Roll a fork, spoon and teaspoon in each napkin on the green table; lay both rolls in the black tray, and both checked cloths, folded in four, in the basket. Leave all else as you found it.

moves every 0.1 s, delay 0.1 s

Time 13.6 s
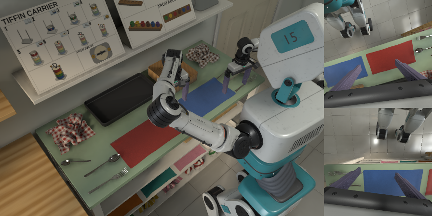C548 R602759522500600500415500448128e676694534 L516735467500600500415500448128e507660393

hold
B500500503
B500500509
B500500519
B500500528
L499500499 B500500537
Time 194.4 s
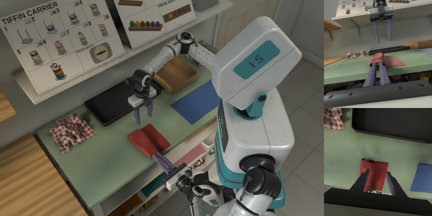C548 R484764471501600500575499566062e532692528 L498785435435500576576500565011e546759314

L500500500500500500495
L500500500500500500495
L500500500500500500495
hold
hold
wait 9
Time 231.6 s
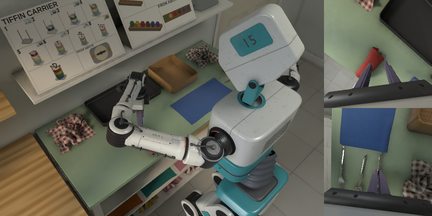C548 R604784585500600500433500574005e661704537 L480764469500600500503500600044e469689395

R497486488500490500500
R495492485500487500500
R494498482499484499500
R493500481499483499500
R493501480500483500500
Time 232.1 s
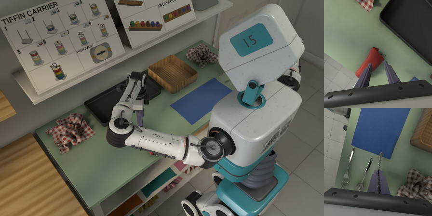C548 R602777578500600500419500559005e664703536 L480764469500600500503500600044e469689395

R493501480500483500500
R493500480499483500500
R493500481499482500500
R493500481499482500500
R493500480500483500500
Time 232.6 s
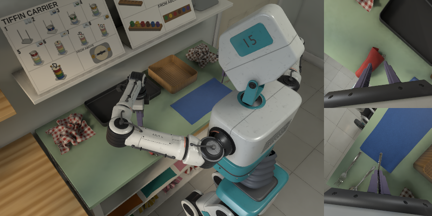C548 R598777568500600500404500529005e666703536 L480764469500600500503500600044e469689395

R493500480500483500500e502497499
R493500481499483501500e499496500
R492500481499483500500
R492500481500483500500
R493500481500483500500
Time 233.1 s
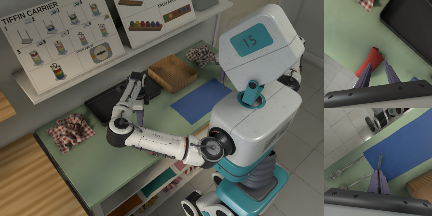C548 R594777557500600500400500497005e666702536 L480764469500600500503500600044e469689395

R493501480500482500500
R493501480500482500500
R493500481499483500500
R493500481499483500500
R493500481500483500500
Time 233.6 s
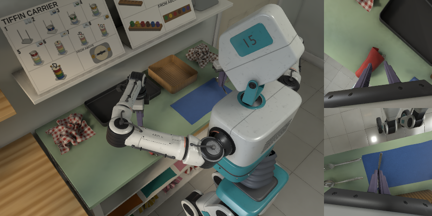C548 R590778546500600500407500464005e664702536 L480764469500600500503500600044e469689395

R493500481500483500500
R494502483500485500500
R495506486500488500500
R497511491499492500500
R498515495499496500500
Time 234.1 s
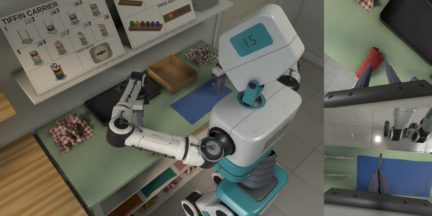C548 R587779537500600500422500438005e661703537 L480764469500600500503500600044e469689395

R499516498500498501500
R500515500
R500512501
R500508500
R500504500
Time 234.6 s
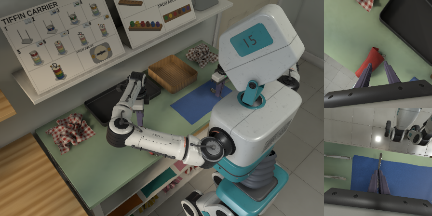C548 R586787535500600500424499435005e660705538 L480764469500600500503500600044e469689395

hold
hold
R500500500500500500510
R500500500500500500505
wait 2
R500499500500500500505
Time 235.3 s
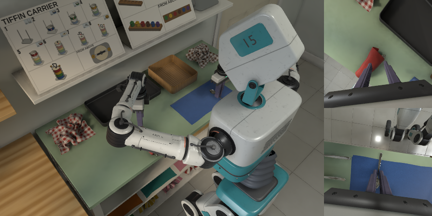C548 R586788535500600500424500435015e660706538 L480764469500600500503500600044e470689395

hold
R500500500
hold
hold
hold
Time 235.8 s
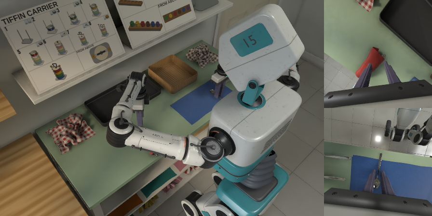C548 R586788535499600500424500435020e660706538 L480764469500600500503500600044e470689395

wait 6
R500496500e499495500 Le500500501
R500492500500500500503
R500486500500501500500
R502481501500502499504
R503480502500503500500
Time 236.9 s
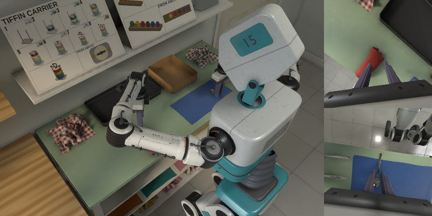C548 R586784535500600500424500435020e661704538 L480764469500600500503500600044e469689395

R506482504500506500500
R510487505500510500500
R513492507500513500500
R516497509500515500500
R517499510500517500500
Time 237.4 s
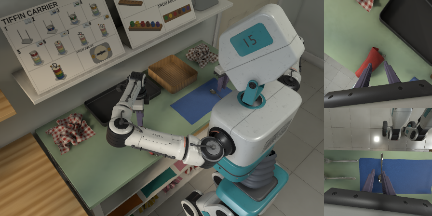C548 R591776538500600500415500447024e666702536 L480764469500600500503500600044e469689395

R517500510500517499500
R517500510500517499503
R517500510500517500500
R517500510500517500504
R517500510500517500500
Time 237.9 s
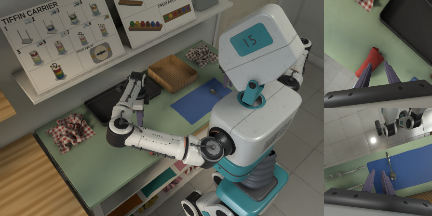C548 R600776543500600500403500477024e674703531 L480764469500600500503500600044e469689395

R517500510500517500500
R517500511500517500500
R517500511500517500505
R517500510500517500500
R517500510500518499500
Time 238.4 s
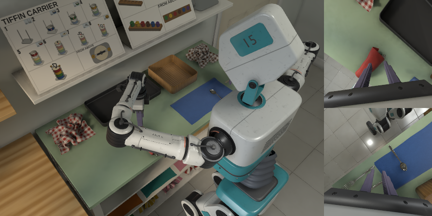C548 R609776549499600500400500510029e681704527 L480764469500600500503500600044e469689395

R517500510500518499500
R517500510500517500500
R517500510500517500500
R517500510500517500503
R517500510500517500500
